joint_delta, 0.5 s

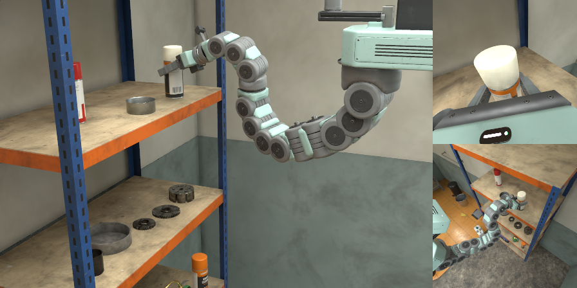R joints 7 22 9 30 16 -39 9, 805 -140 1471, 89 -19 -41, -21 -98 0, 65. Torso joints 405. Base. Camera -90 1405 1762, 40 -86 -30, -91 -42 -2

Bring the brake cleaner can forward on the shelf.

R505494497504501501503527 B500500500
